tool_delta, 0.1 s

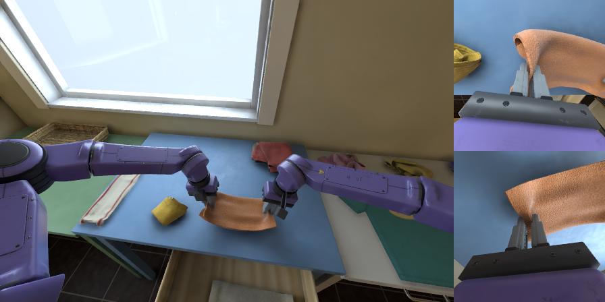R 147 547 309, -18 98 2, -97 -18 14, 13. L -62 546 336, 17 98 -3, 98 -18 -13, 12. Base. Head 9 41. Camera 1452, 0 66 75, 100 0 0

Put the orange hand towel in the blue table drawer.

R502500499500500500494 L499500499500500500495 B474500500
